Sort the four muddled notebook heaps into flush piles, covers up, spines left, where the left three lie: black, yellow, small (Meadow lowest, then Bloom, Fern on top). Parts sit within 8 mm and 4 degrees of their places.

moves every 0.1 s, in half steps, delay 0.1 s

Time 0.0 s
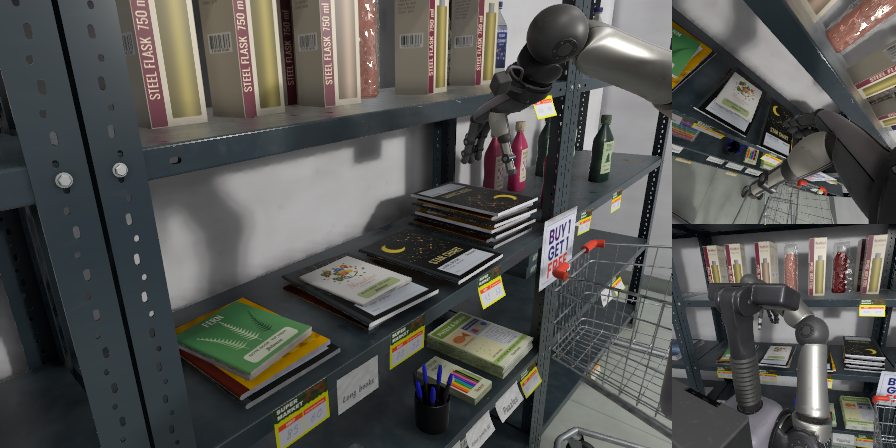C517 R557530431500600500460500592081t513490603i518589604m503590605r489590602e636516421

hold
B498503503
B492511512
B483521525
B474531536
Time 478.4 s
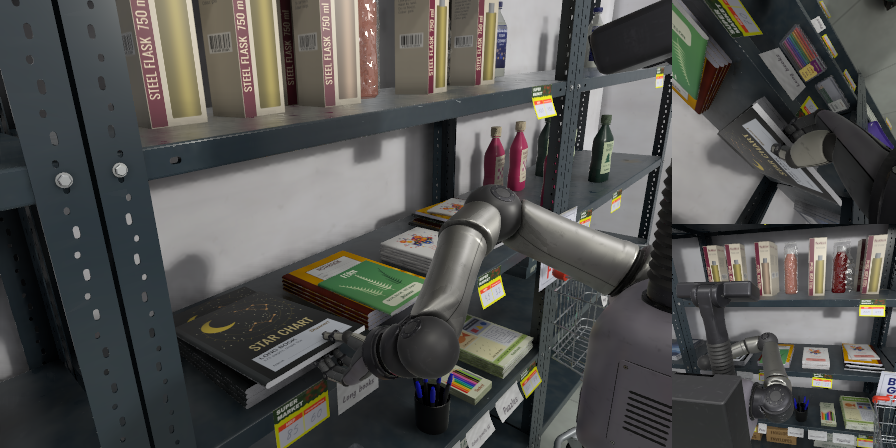C517 R493588404430487570491599510003t514539602i518555605m503555604r490555601e560550429

Rt500499500i500501500m500501500r500501500
Rt500498500i500502500m500502500r500502500
Rt500497500i500503500m500503500r500503500
Rt500496500i500504500m500504500r500504500
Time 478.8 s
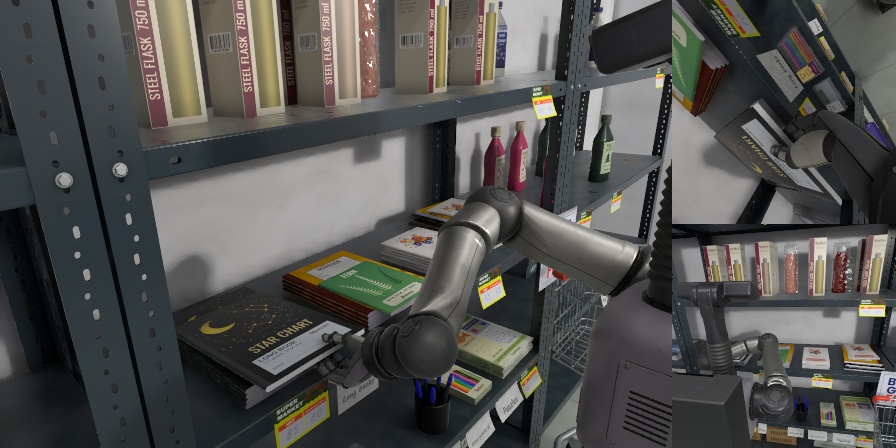C517 R493588404430489570492599508007t514538603i518557605m503557605r490556601e560550430

Rt500486501i500506500m500507500r500506500
Rt499486502i500506500m500507500r500506500
Rt499488501m500506500r500505500
Rr500503501
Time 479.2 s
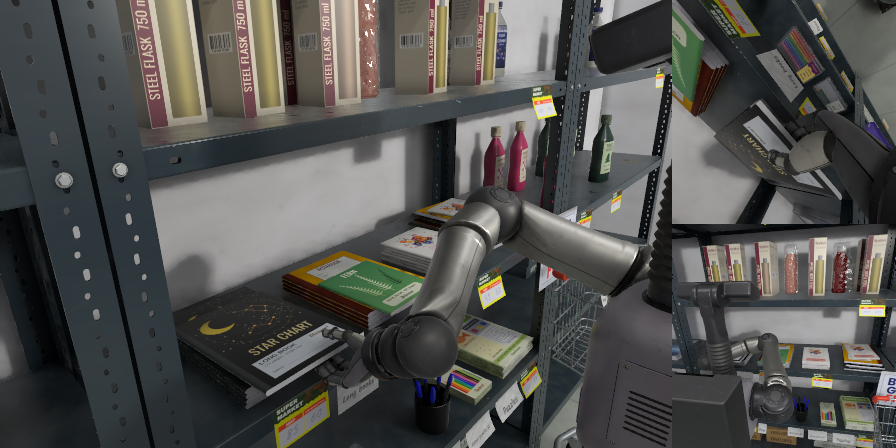C517 R493588404430489570492599508021t514530603i518563605m503563605r490562602e560550430

Rt500496500m500500501
Rt500498500m500498500
R500500500i500498499m500498500r500499500
R500502500492500493500i499497499r500498500
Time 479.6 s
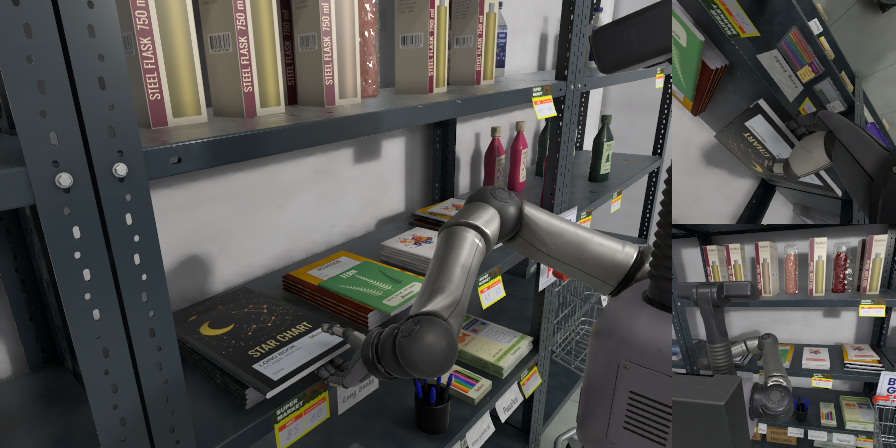C517 R493588404430489570492599508034t513520604i518567605m503567605r490567603e560550430

R499506502483500483500
R496510505468500467500i500497500m500498500
R493516508457500456500m500499500
R490518509449500449500i500497500
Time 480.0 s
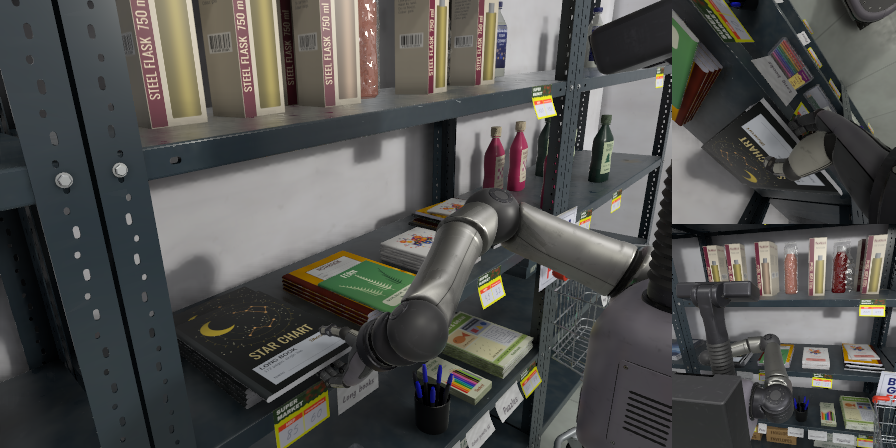C517 R492590405430506571505600496033t513520604i517565605m503566605r490565603e560552432

R489518511448500446500i500497500r500499499
R491514507455500455500
R494512504466500466500i500498500m500498500r500498500
R501506496480500480500i500497500m500495500r500496500
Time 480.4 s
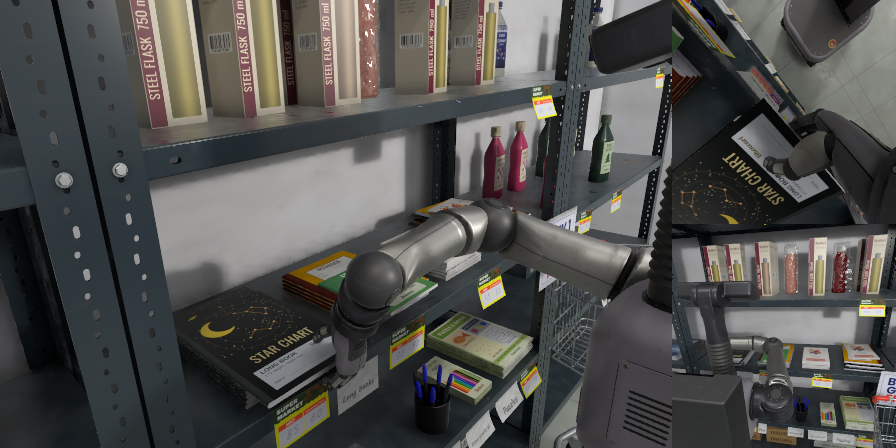C517 R491595406437546563532589468031t513520604i518562605m503565605r490564602e560557436

R511502489m500494500r500495500
R523500479
R529500473
R529498473
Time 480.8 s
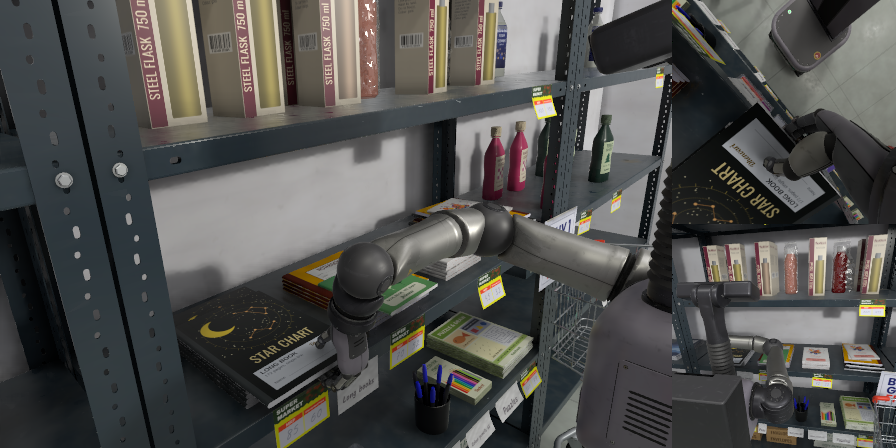C517 R493596404440554560538584462027t513520604i517560605m503560605r490560602e560559436

R524498475
R517498483
hold
R503500497
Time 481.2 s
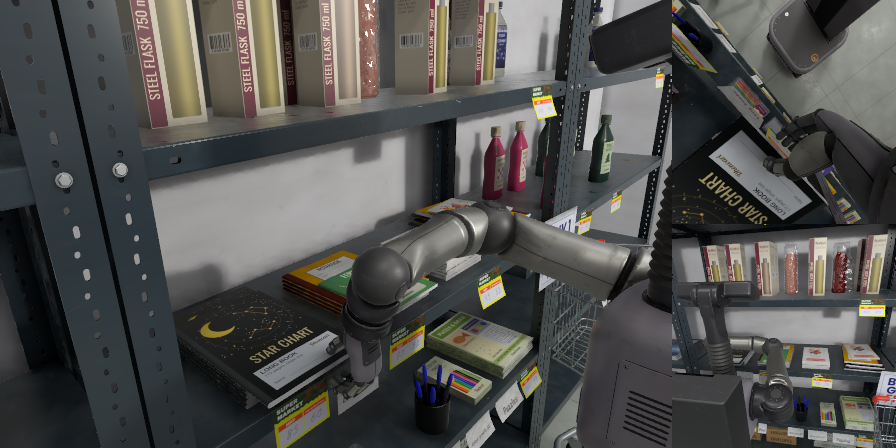C517 R497596400440553560538585462027t513520604i517559605m503559605r490559602e560558435

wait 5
R502500501
hold
hold
hold
R496488475493486491500
